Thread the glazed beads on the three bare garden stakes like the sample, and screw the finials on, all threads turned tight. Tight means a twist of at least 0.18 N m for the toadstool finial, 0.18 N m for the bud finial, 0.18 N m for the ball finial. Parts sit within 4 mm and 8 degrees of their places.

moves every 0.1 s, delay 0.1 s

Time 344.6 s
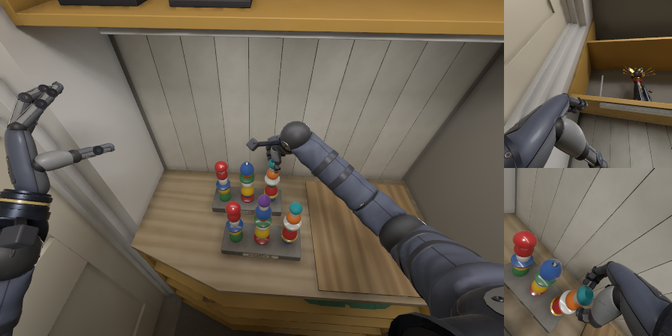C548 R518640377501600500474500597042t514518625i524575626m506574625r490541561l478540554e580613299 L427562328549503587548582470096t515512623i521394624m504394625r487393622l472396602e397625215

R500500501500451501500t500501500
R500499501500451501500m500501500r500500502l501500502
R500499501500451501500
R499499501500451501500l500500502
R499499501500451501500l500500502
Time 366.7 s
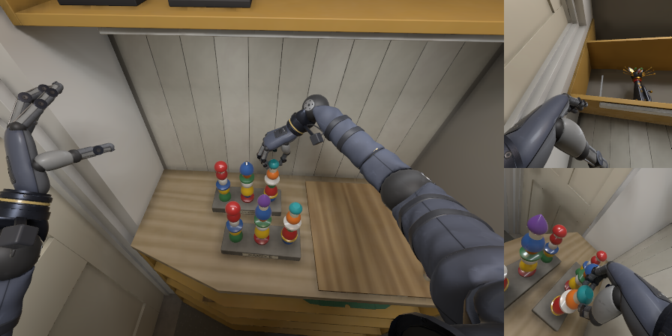C548 R518640378500600500400500493029t514525624i524569625m506569625r490540561l479539555e577596313 L427562328549503587548582470096t515512623i521394624m504394625r487393622l472396602e397625215

R500502500500515500500
R500502500500511500500t506522494r500501497l500501498
hold
Rt510522494l500501498
R499501501r499501499l500501499
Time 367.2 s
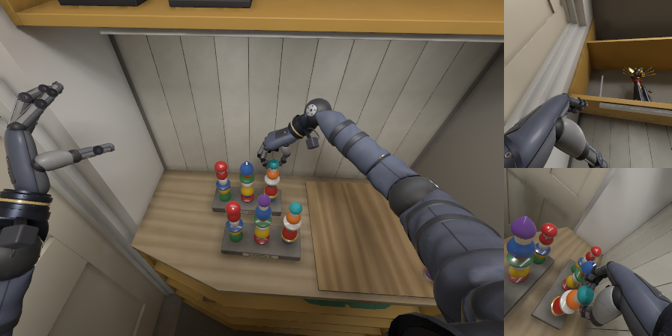C547 R518640378499600500400499509028t510525624i524568625m507569624r491541557l479541552e581598311 L427562328549503587548582470096t515512623i521394624m504394625r487393622l472396602e397625215

R499501501500503499500
R500501501500514499500
R500501501500524500500t511522493r500502499l500500499
R500501500500518501500
Rt513522494i497489497m499492498
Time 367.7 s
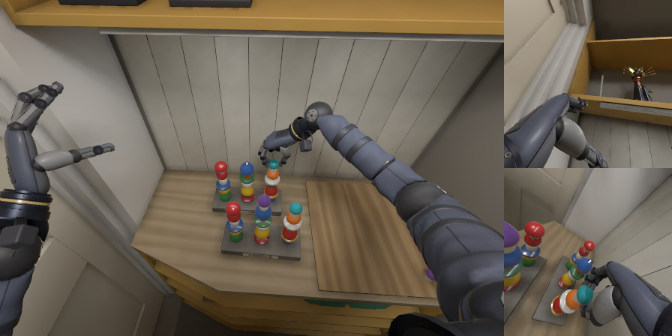C548 R518640378500600500405500530028t510526623i525569625m506568624r490542556l478542551e584599308 L427562328549503587548582470096t515512623i521394624m504394625r487393622l472396602e397625215

R499501500500502500500
Rt515522494
hold
R499501500500502500500
R500501500500508500500t516522493
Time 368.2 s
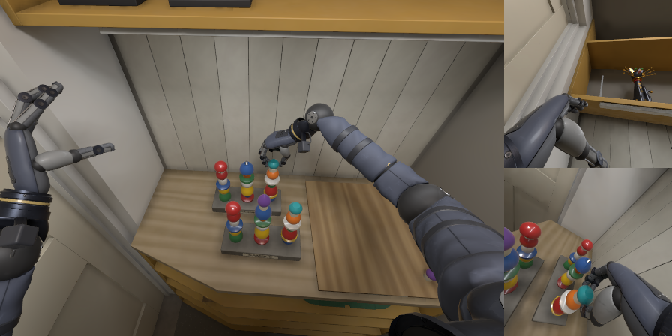C548 R518640378500600500405500532027t510526623i524569625m506568624r490543556l478542551e585600307 L427562328549503587548582470096t515512623i521394624m504394625r487393622l472396602e397625215

R500501500500513500500
R499501500500510500500
hold
hold
hold
R499501500500515499500i497487496
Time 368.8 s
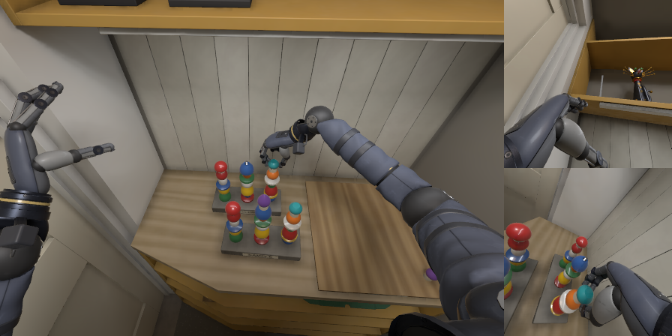C548 R518641378499600500410500543027t511526623i525569625m506568625r490543556l478542551e587600306 L427562328549503587548582470096t515512623i521394624m504394625r487393622l472396602e397625215

R499501499500526499500
R499501499501519500500
hold
hold
hold
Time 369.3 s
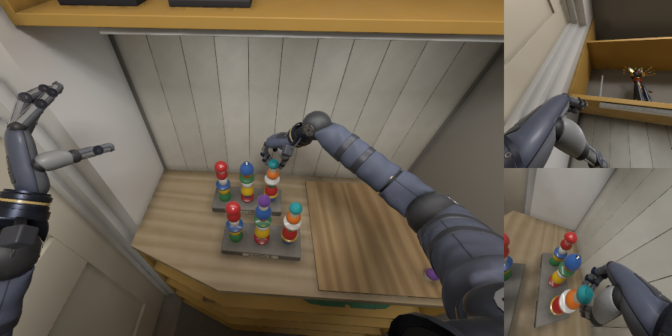C548 R519641378500600501423500564027t511526623i524569625m506567624r490543556l478542551e589602304 L427562328549503587548582470096t515512623i521394624m504394625r487393622l472396602e397625215

R499500499499515500500
R499500499499526500500
R498500498500519500500
Rt515521494i497486496m500497499
R496500497500502500500
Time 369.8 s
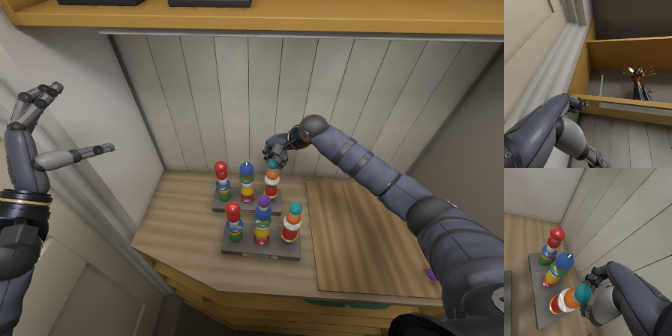C548 R519641378500600500440500580024t511527623i524570625m505564624r490543556l478542551e589603302 L427562328549504587548582470096t515512623i521394624m504394625r487393622l472396602e397625215

hold
hold
Rt512515496i498489497m500498499
R496501498t504505499i499496499m500499500
R499501499500503500500t500499500i500501500m500501500
R503502501500506500500t501498500i500502500m500502500
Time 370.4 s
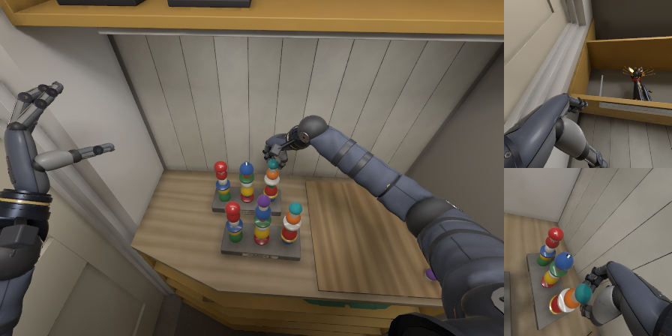C548 R519641378500600500442500581025t510527623i524570625m505565624r490543556l478542551e589604302 L427562328549503587548582470096t515512623i521394624m504394625r487393622l472396602e397625215

R512503503500511500500t501497500i500503500m500504500
R520504505500515500500t501496500i500504500m500505500
R525505505500517500500t502487501i500512500m500514501r500498504l500499503
R527506503500518500500t503487501i500510500m500514501r500499503
R528505501500518500500i500506500m501511501r500498507l501498506
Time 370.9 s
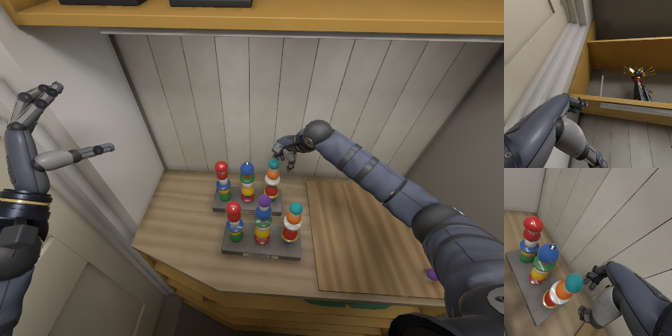C548 R529643380500600500464500593045t512518624i524580625m505575625r490542558l478541552e591605299 L427562328549503587548582470096t515512623i521394624m504394625r487393622l472396602e397625215

R527505499500518499500t502495500r500500504l500499503
R527505498500519499500r500500504
R529505497500519500500m500501500r500500502l500500502
R529505495500518500500r500500502e512500490
R529505494500518500500e511499491
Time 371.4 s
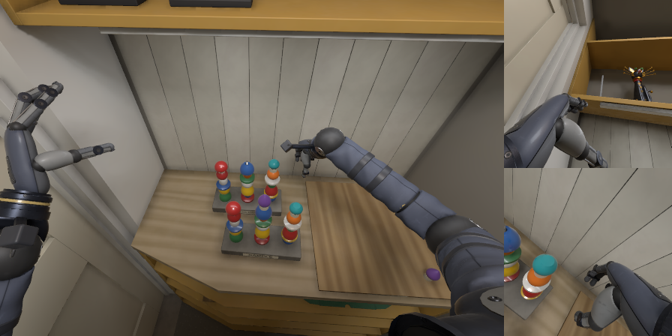C548 R544646379499600500499500600057t515511624i524583625m506583625r490541564l478539557e597607294 L427562328549503587548582470096t515512623i521394624m504394625r487393622l472396602e397625215

R529506493500519499500r500499501l501500502
R529505492500519499500r500499501
R529505491500518500500r500499501
R530505490500518500500
R530506488500519499500
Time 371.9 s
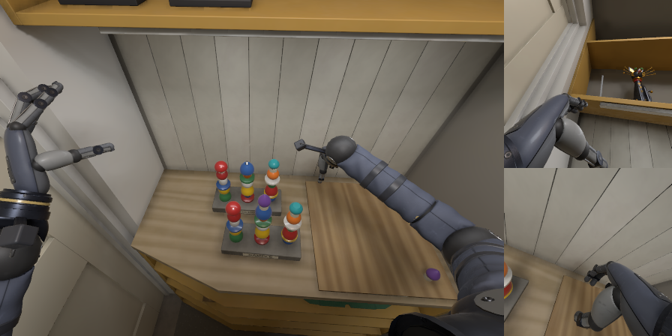C548 R562649374499600500538500593058t515510624i524583625m506583625r490540566l479539559e603607287 L427562328549503587548582470096t515512623i521394624m504394625r487393622l472396602e397625215

R530506488500519499500
R529505487500518500500
R529505486499518500500
R530506484499519500500
R530506483500519500500
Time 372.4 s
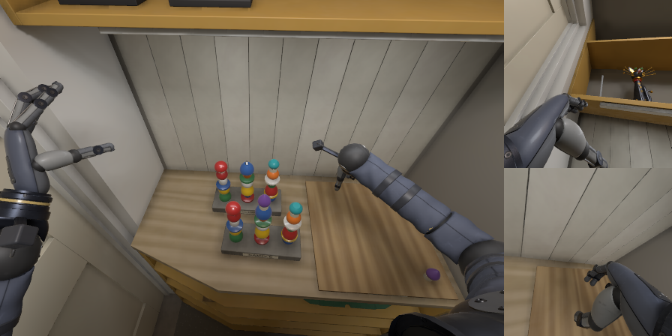C548 R579652366499600500568500573058t515510624i524583625m506583625r490540566l479539559e607608280 L427562328549503587548582470096t515512623i521394624m504394625r487393622l472396602e397625215

R530506482500518499500e510496489
R530506481499518499500
R530506480500519500500
R530506480500519500500
R530506478499518500500
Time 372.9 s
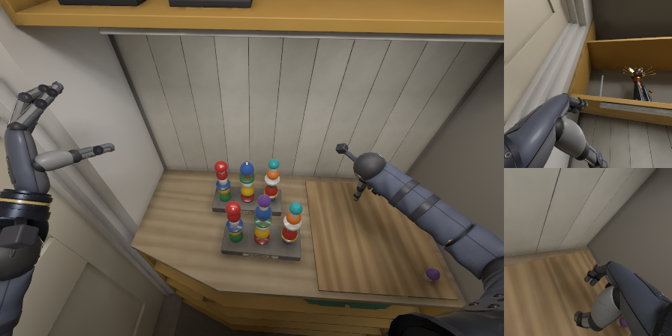C548 R594655357500600501588500547058t515510624i524583625m506583625r490540566l479539559e612607274 L427562328549503587548582470096t515512623i521394624m504394625r487393622l472396602e397625215

R530507477499518500500
R530507476500519499500
R530507474500519499500
R529507473500518500500
R529508472500518500500e508496483
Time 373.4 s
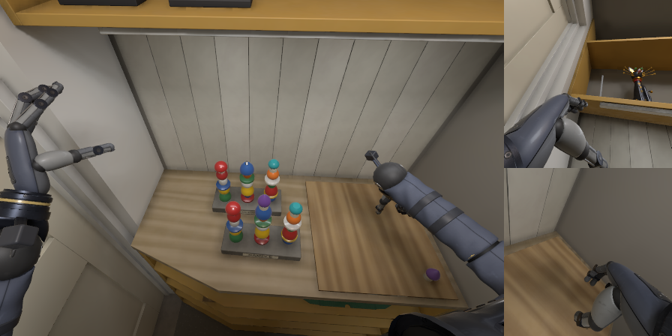C548 R611659343500600500599500513058t515510624i524583625m506583625r490540566l479539559e616606265 L427562328549503587548582470096t515512623i521394624m504394625r487393622l472396602e397625215

R529509471499519500500e507496483
R528510470499519499500e505499482
R527511468500518499500
R528511467500519500500
R527513466499519500500
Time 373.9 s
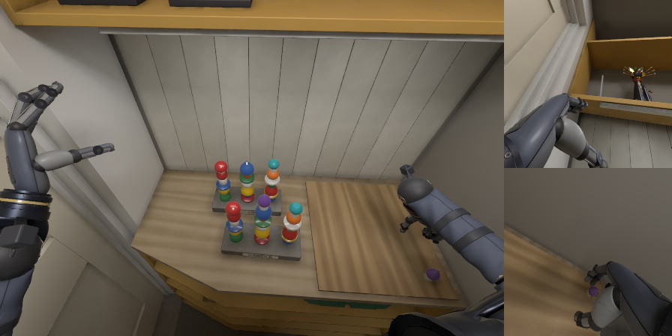C548 R627665326500600501597500478058t515510624i524583625m506583625r490540566l479539559e619605255 L427562328549503587548582470096t515512623i521394624m504394625r487393622l472396602e397625215

R525516466499518500500
R523518468500517500500
R520519471500516499500e497504485
R515520478500513499500
R511519485500509500500
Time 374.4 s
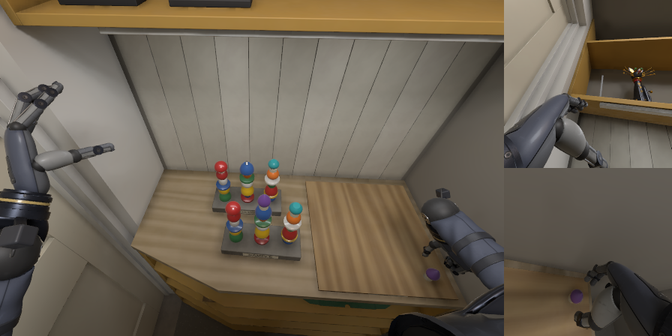C548 R639674309500600500585500447058t515510624i524583625m506583625r490540566l479539559e618607244 L427562328549503587548582470096t515512623i521394624m504394625r487393622l472396602e397625215

R506515492
R502510497
R500505499
R500501500
hold
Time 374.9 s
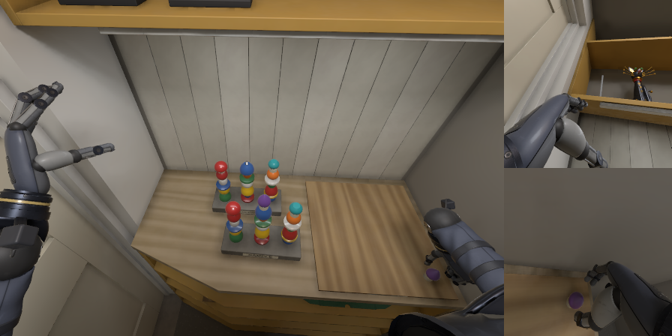C548 R642680306500600500582500443058t515510624i524583625m506583625r490540566l479539559e616610243 L427562328549503587548582470096t515512623i521394624m504394625r487393622l472396602e397625215

hold
hold
R500500500500501500500
R500499500
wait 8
R499505499t500506500i500495500m500495500
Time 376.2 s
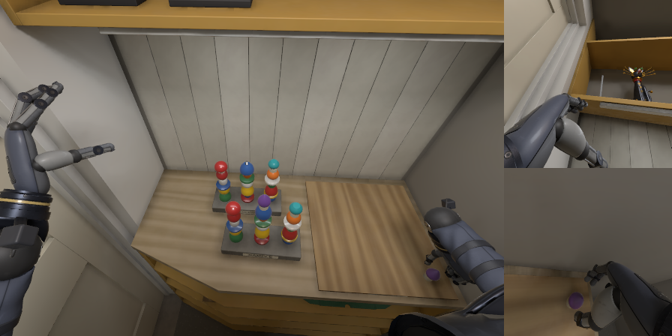C548 R642680306500600500581500442058t515510624i524583625m506583625r490540566l479539559e616610243 L427562328549503587548582470096t515512623i521394624m504394625r487393622l472396602e397625215

R499510499
R499513499i500495500m500495500
R499515500t500504500i500495500m500495500
R500514500t500504500i500495500m500495500
R500512500i500495500m500495500
